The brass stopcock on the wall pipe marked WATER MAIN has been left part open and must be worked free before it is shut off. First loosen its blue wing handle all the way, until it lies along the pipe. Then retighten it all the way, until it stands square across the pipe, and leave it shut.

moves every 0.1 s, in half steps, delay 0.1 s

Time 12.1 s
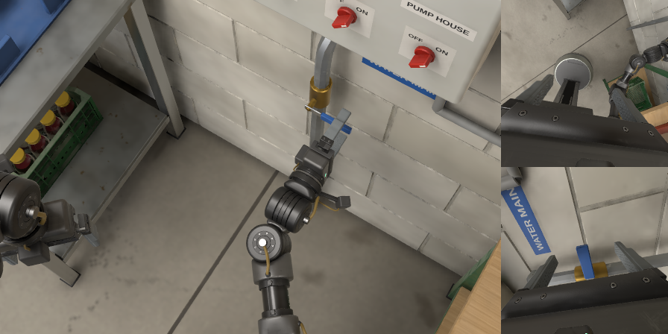C569 R535848402555500584500600499110e501855282 L420758316500600500598500521110e371682262

R448498420
R452498425
R460502439
R476502461e488508468
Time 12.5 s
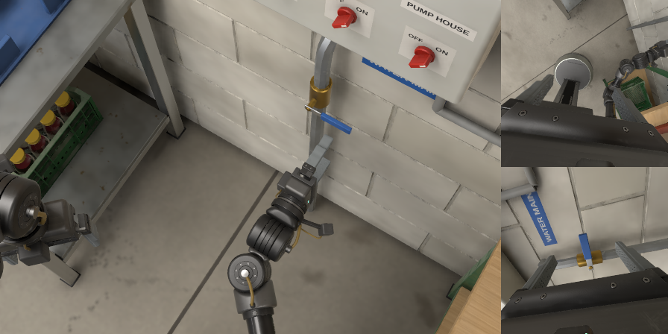C569 R526847389554501584500600499110e496859269 L420758316500600500598500521110e371682262

R489500483e498504489
hold
R500500500
hold
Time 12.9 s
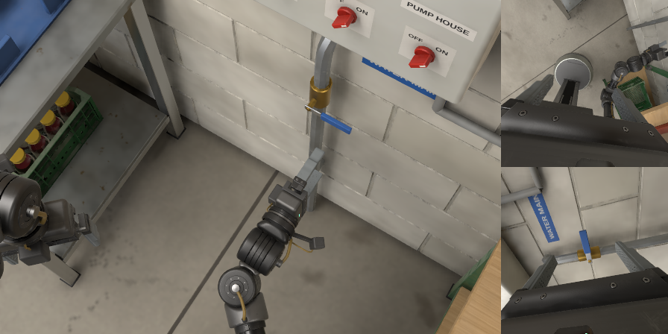C569 R522847382555500584500600499110e495861264 L420758316500600500598500521110e371683262

hold
hold
hold
hold
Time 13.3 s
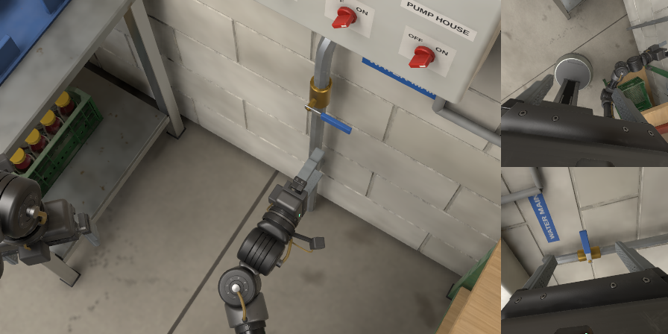C569 R522847382555500584500600499110e495861264 L420758316500600500598500521110e371683262

hold
hold
hold
hold
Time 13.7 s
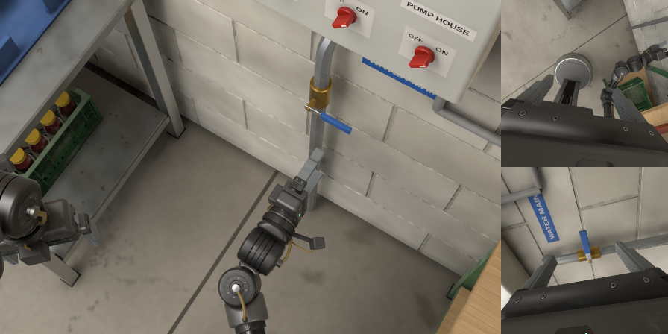C569 R522847382555500584500600499110e495861264 L420758316500600500598500521110e371683262

done
